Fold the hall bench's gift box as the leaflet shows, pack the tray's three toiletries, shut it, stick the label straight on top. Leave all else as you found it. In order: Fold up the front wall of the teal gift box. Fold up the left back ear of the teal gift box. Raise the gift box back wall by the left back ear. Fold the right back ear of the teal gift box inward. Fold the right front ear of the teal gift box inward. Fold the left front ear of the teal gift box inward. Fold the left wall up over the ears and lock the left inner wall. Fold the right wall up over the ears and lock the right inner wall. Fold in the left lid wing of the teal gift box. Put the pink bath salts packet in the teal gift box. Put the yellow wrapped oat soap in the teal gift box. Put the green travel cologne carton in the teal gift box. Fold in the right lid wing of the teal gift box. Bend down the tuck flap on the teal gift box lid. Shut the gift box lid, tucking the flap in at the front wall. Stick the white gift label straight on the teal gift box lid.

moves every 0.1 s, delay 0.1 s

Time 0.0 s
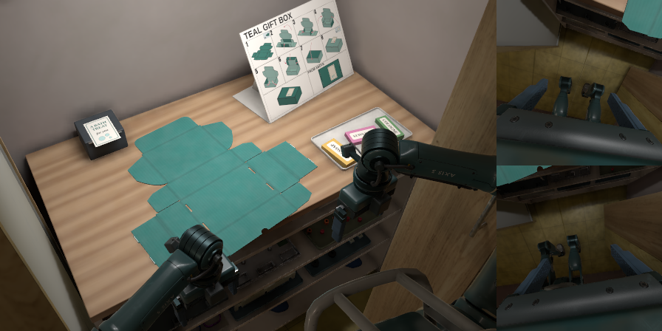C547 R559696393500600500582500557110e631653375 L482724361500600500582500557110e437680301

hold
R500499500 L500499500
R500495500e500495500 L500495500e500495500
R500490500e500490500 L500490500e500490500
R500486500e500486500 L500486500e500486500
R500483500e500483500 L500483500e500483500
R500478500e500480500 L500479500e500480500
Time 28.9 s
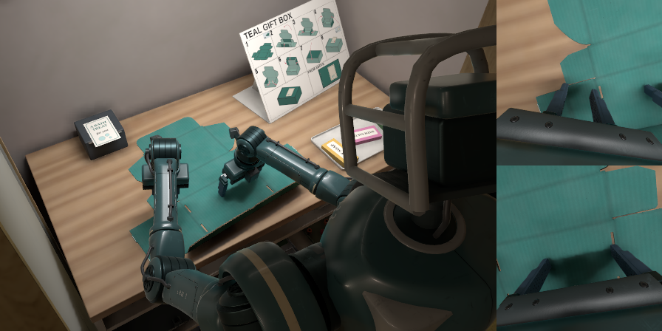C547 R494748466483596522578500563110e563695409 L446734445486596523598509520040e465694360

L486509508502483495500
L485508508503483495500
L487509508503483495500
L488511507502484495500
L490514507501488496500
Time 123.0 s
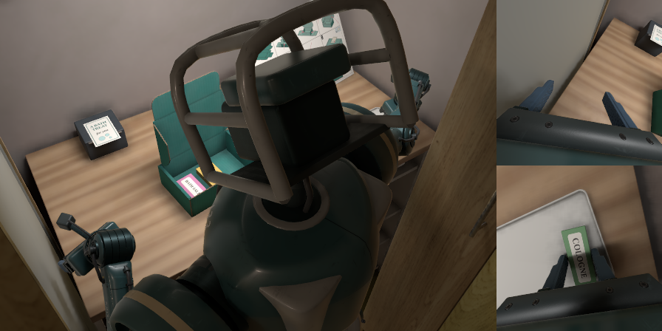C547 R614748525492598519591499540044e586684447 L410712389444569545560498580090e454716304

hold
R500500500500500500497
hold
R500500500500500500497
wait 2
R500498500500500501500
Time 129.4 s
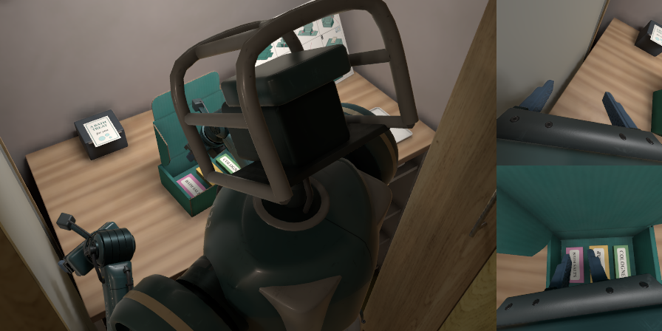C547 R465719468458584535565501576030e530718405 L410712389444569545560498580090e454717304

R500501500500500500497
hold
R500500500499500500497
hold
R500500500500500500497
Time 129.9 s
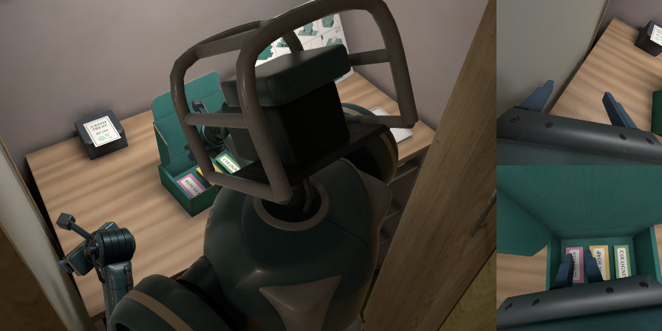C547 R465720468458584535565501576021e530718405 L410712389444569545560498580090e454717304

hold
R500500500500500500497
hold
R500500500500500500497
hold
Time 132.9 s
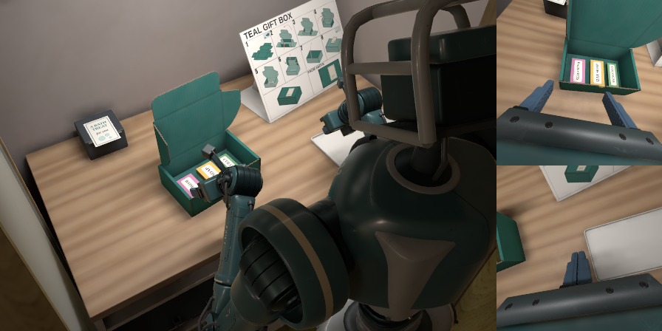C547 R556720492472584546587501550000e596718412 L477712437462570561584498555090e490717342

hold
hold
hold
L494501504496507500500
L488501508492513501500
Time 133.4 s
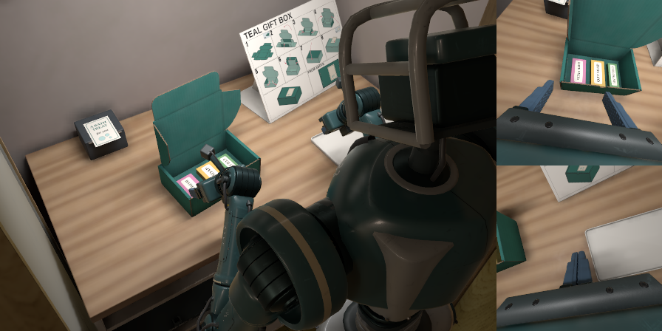C547 R555720492472584547587501550000e596718412 L477712436462569561584498555090e490717342

L485502510490515501500
L485502509490516501500
L486501509490516501500
L486501509490516501500
L486502509490516501500
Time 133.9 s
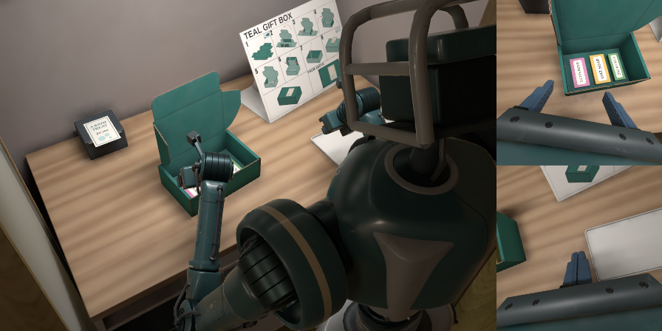C547 R555720492472584547587501550000e596718412 L471713441475578557594506532090e478711348

L485502508490515501500
L485501506492515501500
L485501505493516501500
L485502504497517502500
L487502502501517502500
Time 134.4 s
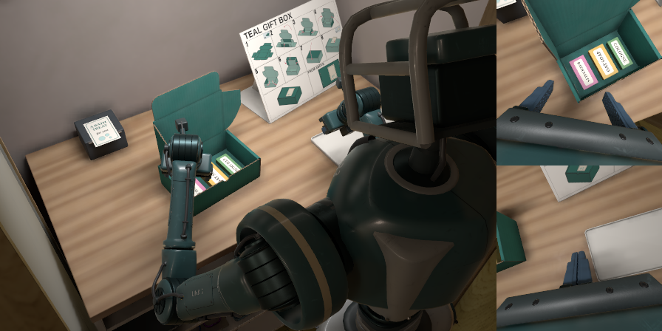C547 R555720492472584547587501550000e596718412 L462714446490588547599512497090e468703355

Re511500506 L492501501501510501500
Re522500512 L497500500501503500500
Re526499514
R500500500e526497515 L501500500500500500500
R493499503501498501500e524495518 L498500500500502500500
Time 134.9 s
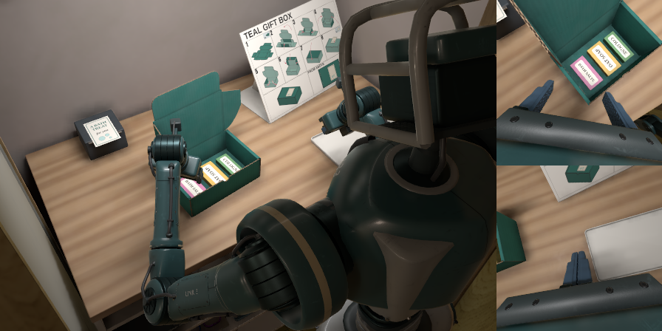C547 R555720492473584547587501549000e604718416 L458715446496587549597514482090e464701353

R475497514503494503500e508493522 L492501500501509501500
R459495524505491504500e489491524 L487502500502516501500
R451494527506489505500 L485502499502518501500
R450494526507489505500 L485502499502518501500
R451494526507489505500 L486502499503518502500
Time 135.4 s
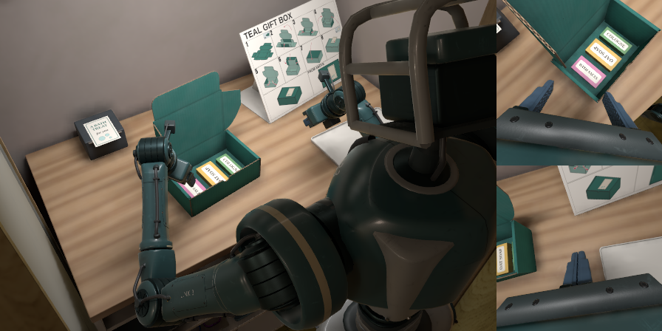C547 R540718501463579548580502560000e605713427 L454715446505586551591517463090e461699351

R451494526506489505500 L487503499503518502500
R450493526507488506500 L488504500502518501500
R450494526507488506500 L493506502501517500500
R450495525506490506500 L502514506496514496500
R452495522506491507500 L508521509492511493500
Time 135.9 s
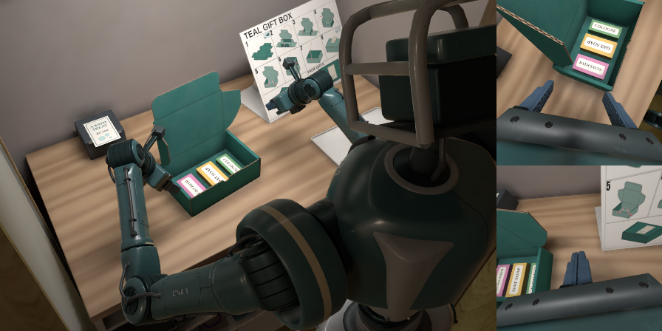C547 R513715515445569547566501575000e592706439 L448717446520585549573521435090e456694351

R456497511507493508500 L509524510492508493500
R466498499507497507500 L508524507493505495500
R483499485504505504500 L506523503494504496500
R499500477501513502500 L503519501496503497500
R506500477500517501500 L501512500
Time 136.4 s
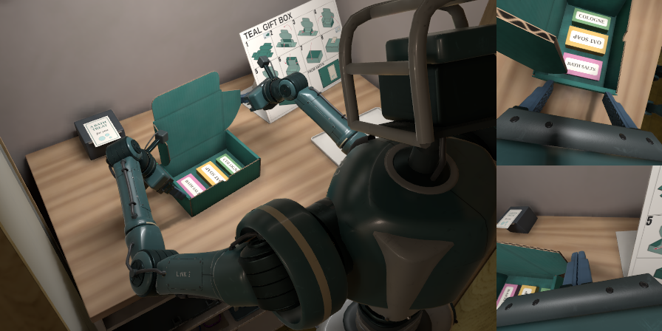C547 R494713518436558550561500579000e582702440 L452730451536587534564503423090e459691363

R504501478500518500500
R500501475500516499500
R496500472500512499500
R493498475502504496500
R490496480505496492500
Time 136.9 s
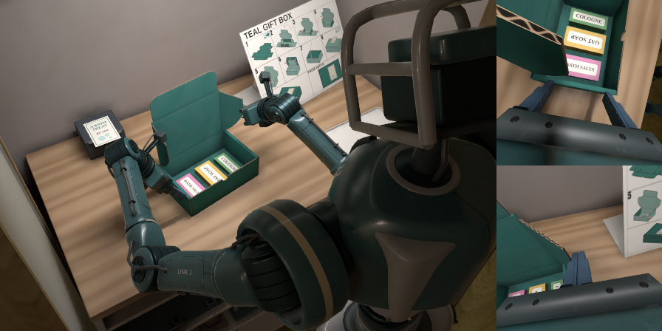C547 R497713505453557567582499557000e577708423 L451730451538586534564502423090e459691364

R488495485507491490500
R487495488507489489500 L502512499
R485495490507488489500
R483496492507487490500
R482498493506486490500
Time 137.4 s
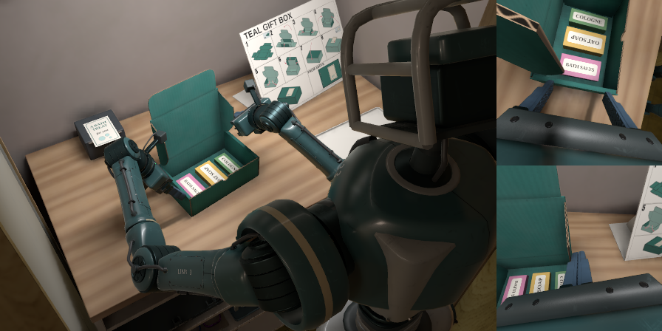C547 R492710497454557568572480566000e576708423 L452730451538586534564502423090e459691364

R480500495506486490500
R478501497507487490500
R477500499508488490500
R476500502509489490500
R476501507508490490500
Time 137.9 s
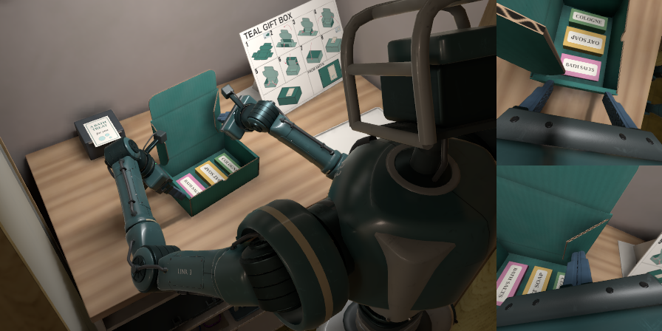C547 R481710494449557564546456577000e573704429 L452730451538586534564502423090e459691364

R477501512506492491500
R480501514505495494500
R488501509502497497500
R497501501501497498500
R503501492504495495500
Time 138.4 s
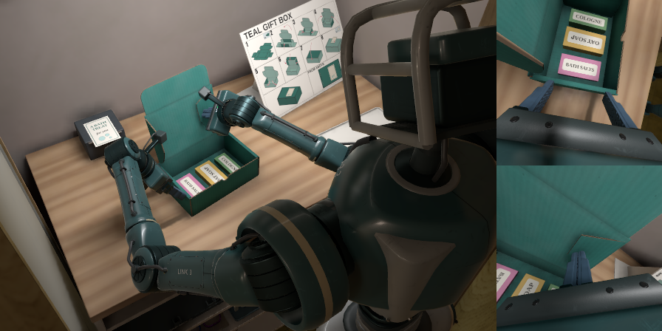C547 R471709498449557564530442576000e566696435 L452730451538586534564502423090e459691364

R506502485508492491500
R507502482509490489500
R508502483509489488500
R507500484508490488500
R507494486509490489540
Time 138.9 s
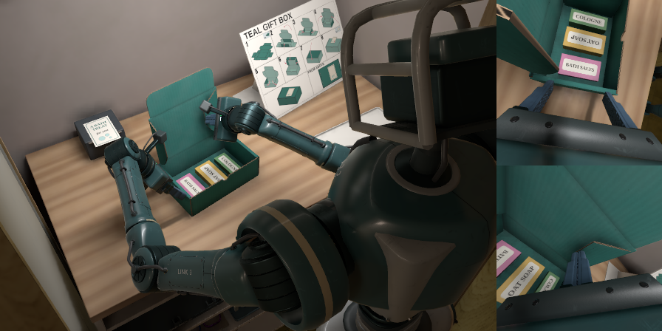C547 R473709491448557564511430571000e572699435 L452730451538586534564502423090e459691364

R506481488510490490540
R505468491511491491540
R502456494512492492540
R501451495513491492540
R501448496513491493540
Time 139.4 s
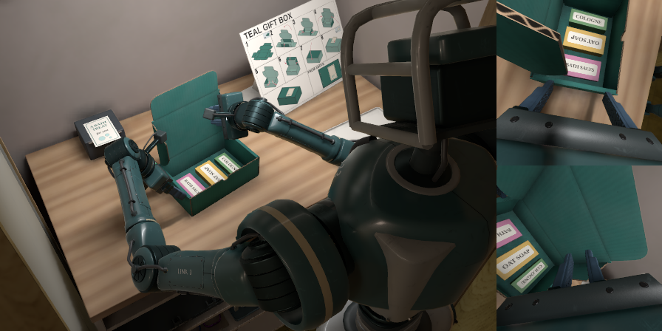C547 R477696484447553566483417553028e575698440 L452730451538586534564502423090e459691364

R501456497511493494540
R500476499507496496540
R499494500502499498540
R499501501500500500536
hold
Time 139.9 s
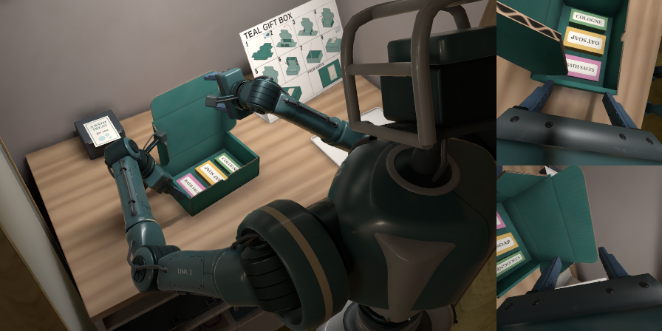C547 R478678482444547569470412536073e573691447 L452730451538586534564502423090e459691364

hold
hold
hold
R497501502
R497502502
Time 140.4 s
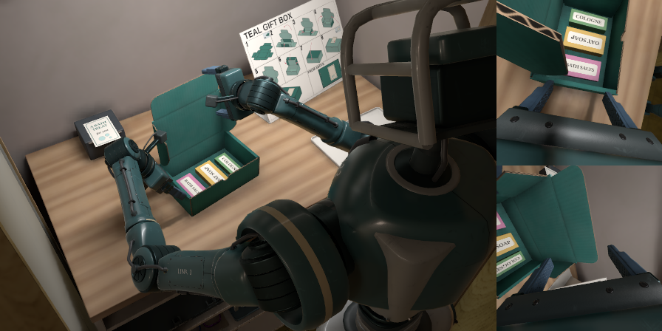C547 R478678482444547569471411536100e573691446 L452730451538586534564502423090e459691364

hold
hold
hold
R492507510
R485512518501499501500
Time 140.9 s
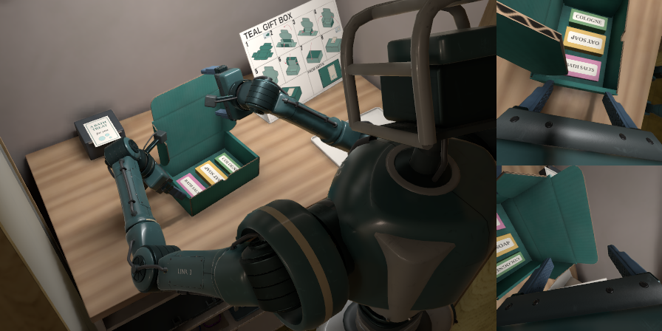C547 R477678482444546569471411536100e573691446 L452730451538586534564502423090e459691364

R482514521501498501500
R482514520501498501500
R483514520501499501500
R485514519502499502460
R492511510507499506460
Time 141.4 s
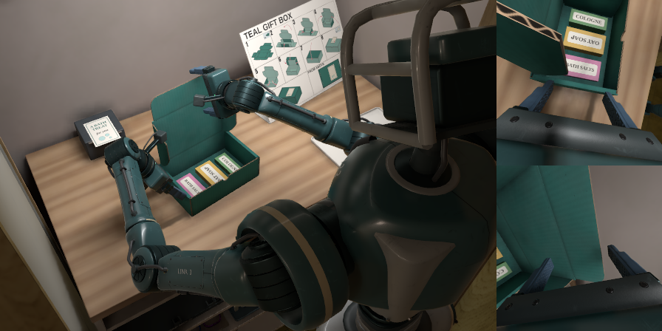C547 R469685492442544568471410534100e570688447 L452730451538586534564502423090e459691364

R500508500512500510460
R505508495513500511460
R505512495513500511460
R505519497512501510460
R504526499511501509460
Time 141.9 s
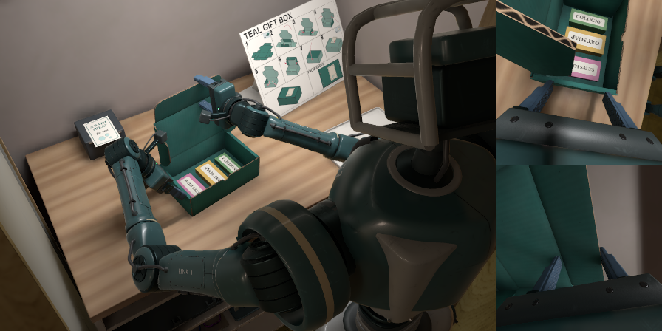C547 R469684492435512575492401510063e576696443 L452730451538586534564502423090e459691364

R503528501511501509460
R502513501513501511462
R502510501513501511500
R501509501513500511500
R500506501508500507500
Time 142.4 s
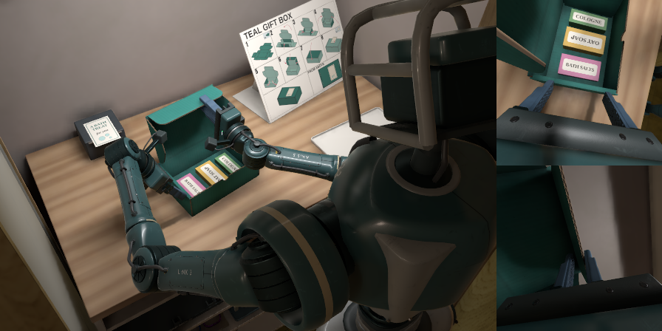C547 R470693490436482574512402486015e579703436 L452730451538586534564502423090e459691364

R501503501501500502515
R506501495494501495500
R512499489488501490500
R514494487486500488500
R513492489486500488500
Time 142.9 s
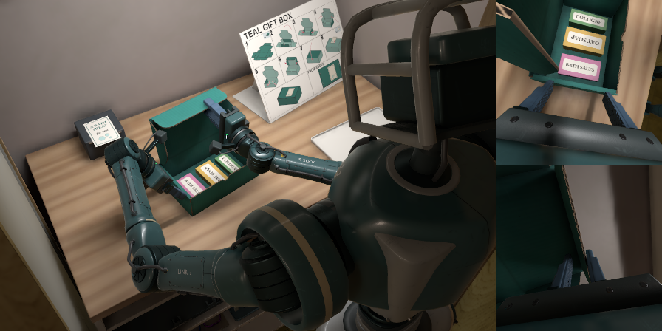C547 R474692486435490575507400493026e582706432 L452730451538586534564502423090e459691364

R510491490486500488500
R507490491486500488537
R504488493486500488500
R502487495485500488500
R499485499485499488500
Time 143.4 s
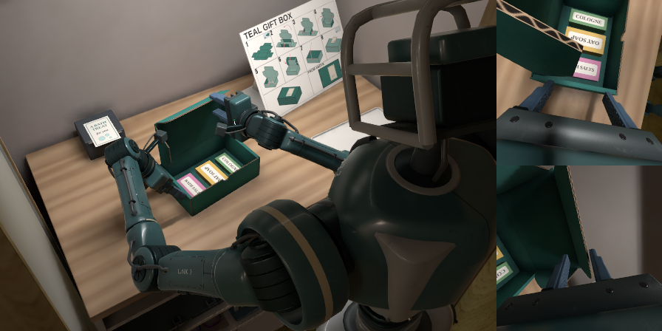C547 R479687481436521574487402516037e583705435 L452730451538586534564502423090e459691364

R497484502486499488520
R494483505486500487500
R489481508486500488500
R480477514486500488500
R475476518486500489500
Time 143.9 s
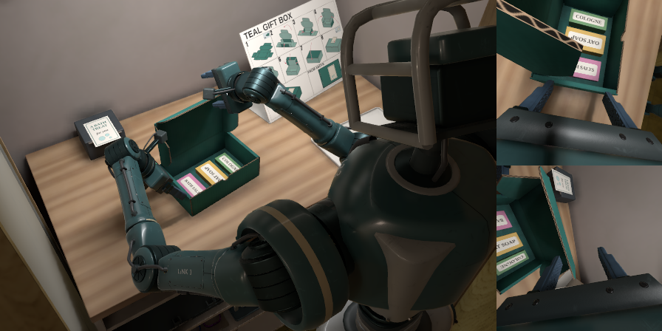C547 R477677483445553564465415540066e568692441 L452730451538586534564502423090e459691364

R483485511491500493500
R494496504
R499501503
hold
R498503502
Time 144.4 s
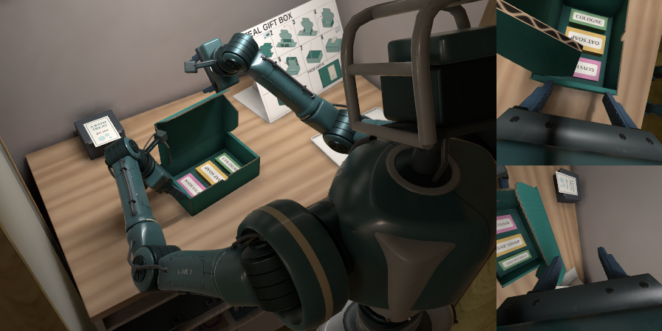C547 R470670487451567556456426551066e556677444 L452730451538586534564502423090e459691364

R497510504499500499500
R496518505498500498500
R497521503498500498500
R500521499497500498500
R503521497496500497500
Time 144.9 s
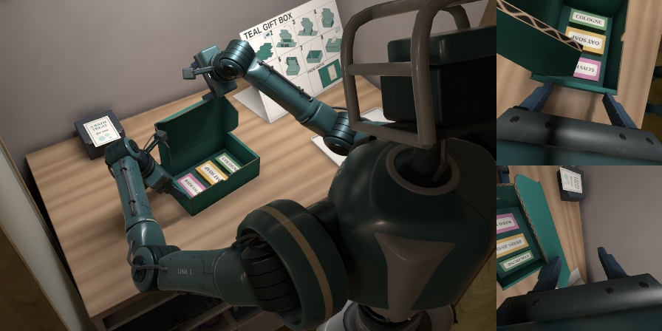C547 R469676488453569555455428552066e557678443 L452730451538586534564502423090e459691364

R505522495496500496500
R504524496496500496500
R502524499496500496500
R500525501495500496500
R498525503495500496500
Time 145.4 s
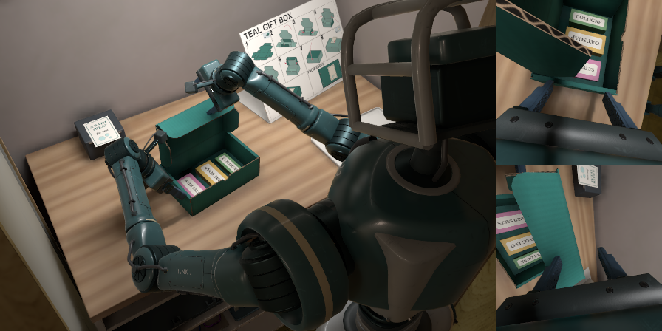C547 R471688485458577549450436558066e558682442 L452730451538586534564502423090e459691364

R497524504496500496500
R496522505496500496500
R497515504
R499509502499500499481
R505510494501500500500
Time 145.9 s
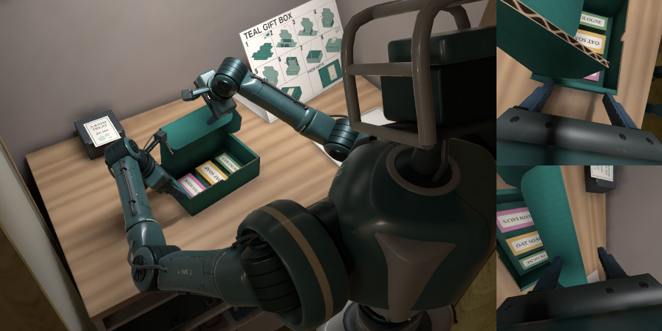C547 R470696487462582543447442562066e557681441 L452730451538586534564502423090e459691364

R512512487502500501500
R515514483502500502500
R515514483
R515518484501501501500
R514521486502501501500
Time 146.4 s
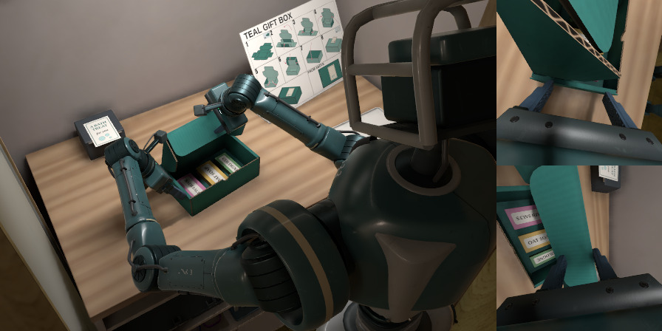C547 R477700479460579546448439560048e564691438 L452730451538586534564502423090e459691364

R513525487502500501500
R511525489502500501500
R510523491503500502503e517519487
R509524492503500502500
R507526493503500502497
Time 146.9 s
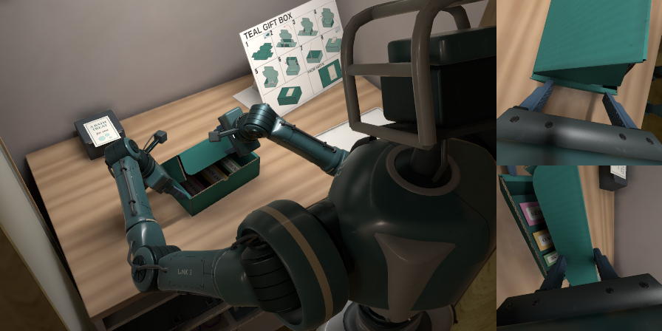C547 R484711470456574550452433556050e574703433 L452730451538586534564502423090e459691364

R506527494503500502495
R507525493500500499500
R508522491496500497500
R508522491494500495500
R508524491493500494500
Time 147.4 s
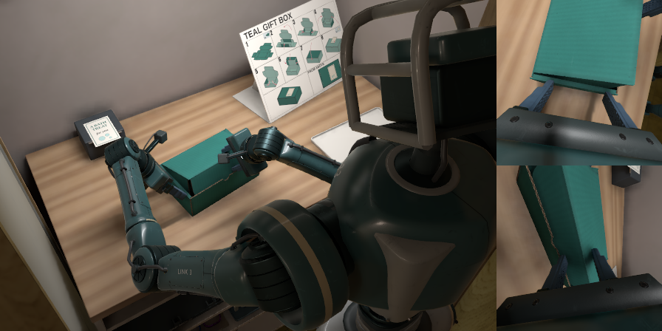C547 R489723466456575550451434557045e582709428 L452730451538586534563502423090e459691364

R505526494494500494500
R502526497495500495500
R500517499
R499505500
R499492500
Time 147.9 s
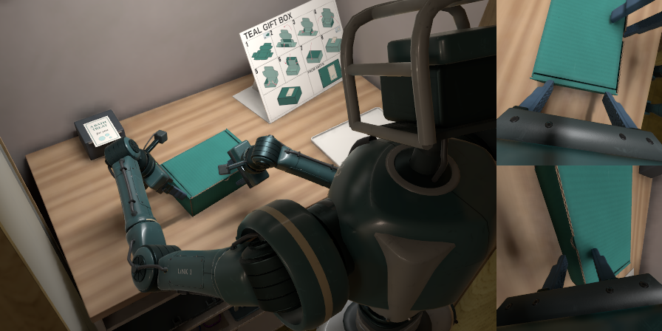C547 R491734463462582544447442562045e583710426 L452730451538586533563502422090e459691364

R499483500
R499477501
R499479502
R499487502
hold
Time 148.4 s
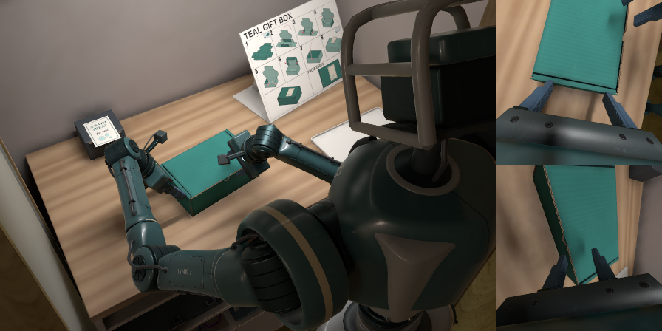C547 R491724463462582544447442562045e580708428 L452730451539586533563502422090e459691364

hold
hold
R502500506496506503460 L498492496503495505460
R505498511493512506460 L496474494507491510460
R507496511492513508460 L496466497510490512460
R509495511492513508500 L499475499509489512460
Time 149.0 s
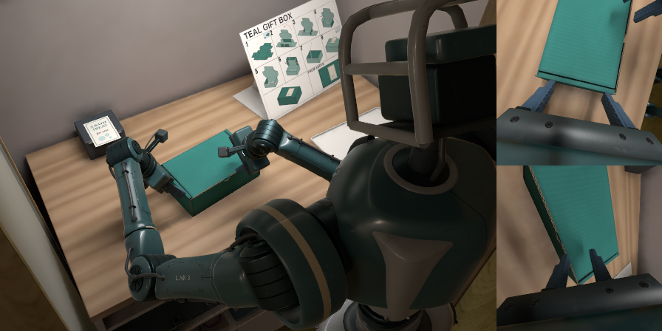C547 R492724466463582542455444569033e580708427 L451725450530587540568510427081e458693358

R509496513492514508500 L499485501508489512462
R507497513492514507500 L498491502507489512500
R507497512492514507500 L498492503507488511500
R508496512492513508500 L499492503507488512500
R508496512492513508500 L500493502507489512500
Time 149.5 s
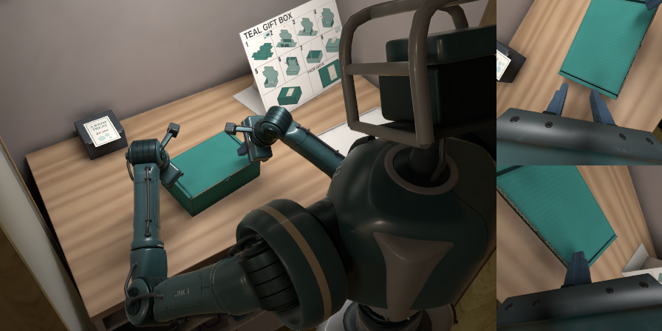C547 R496721472461583539480450584000e580709425 L450716450503583555576534444041e458697349

R507496512492514507500 L500492502507489512500
R507496512492514507500 L499491502507489512500
R508496512492513507500 L499491503507489512500
R508496512492513508500 L500491503507488512500
R507496512492514508500 L500491501506489511500
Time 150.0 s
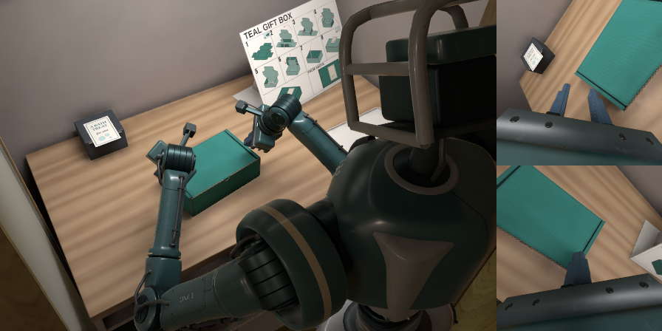C547 R500719479458583536512466593000e579709424 L450710451470571564575559470034e462701347

R507496512492514507500 L500495500504493507500
R507496512493513507500
R507496512493513508500
R508495512492514508500
R508495513492514507500
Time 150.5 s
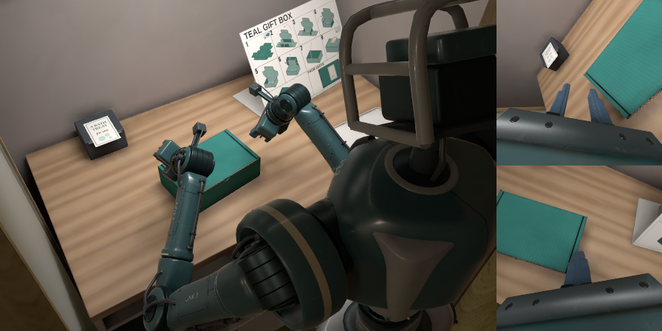C547 R504716486455582535540484590000e577709422 L450708451456563564571568482034e465703348

R507496512493512507500
R504498507495507504500
hold
hold
R500501500501500500500
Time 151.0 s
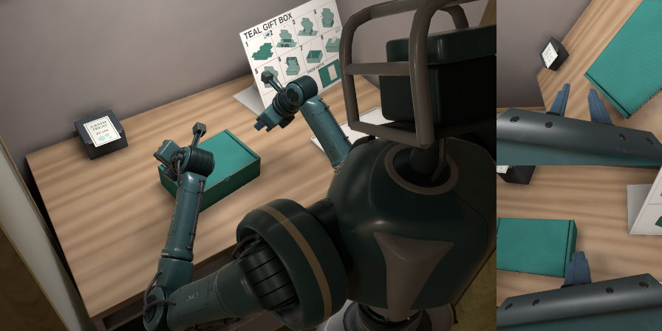C547 R507714490453582533556498583000e575708422 L450708451456563564571568482034e465703348

hold
R500500500
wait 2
R500499499 L499500500
R501499499
hold
